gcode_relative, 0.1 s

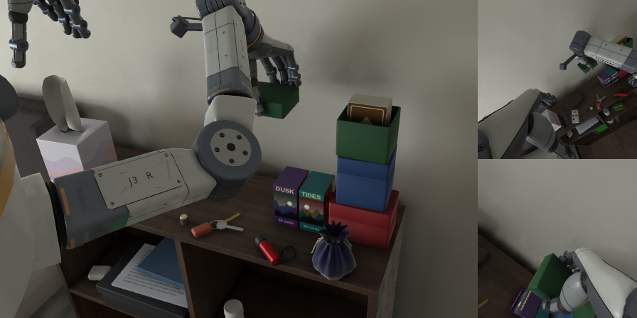R 597 -255 235, -1 -18 -98, 100 -1 -1, 72, tips 15 4 125, 21 91 126, 4 92 125, -12 92 122, -27 89 109. L 319 -62 419, 0 0 -100, -100 0 0, 96, tips 15 12 123, 21 -106 124, 4 -106 125, -13 -107 122, -28 -104 102. Camera -135 -589 617, 74 41 -53, 44 -89 -8

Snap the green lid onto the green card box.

T1 G91 G1 X-0.3 Y-13.9 Z15.9 A0.0 B0.0 C0.0 S57.2
